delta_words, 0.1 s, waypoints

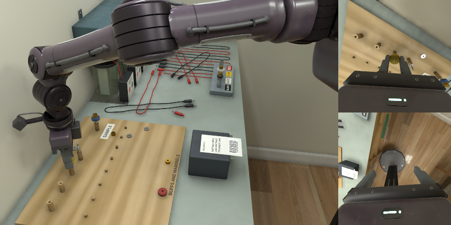R 461 313 857, 0 100 0, 95 0 30, 110. L -262 569 584, 0 100 0, -25 0 97, 28. Base. Camera 635, 1 58 82, 100 -1 0

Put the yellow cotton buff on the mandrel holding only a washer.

R right 0 tipaway 0 L up 1 away 1 open 13 B500500500
